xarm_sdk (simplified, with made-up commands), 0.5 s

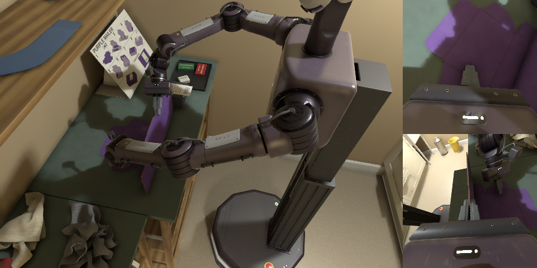R 557 -22 987, -20 76 -62, 98 13 -16, 3. L 659 110 818, 22 -55 -81, -82 -55 15, 0. Base. Camera 185 756 1823, 15 -64 -75, -96 -27 4
right.set_servo_cartesian([556.8, -21.6, 987.4, -166.0, -50.0, 86.4])
right.set_gripper_position(21)
left.set_servo_cartesian([658.7, 110.4, 818.4, 169.6, -35.0, -50.1])
left.set_gripper_position(0)
base.move(0.0, 0.0, 0.0)

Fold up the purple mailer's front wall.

right.set_servo_cartesian([553.7, -20.6, 984.7, -168.1, -49.7, 87.4])
right.set_gripper_position(0)
left.set_servo_cartesian([656.5, 110.1, 813.3, 169.3, -34.5, -50.0])
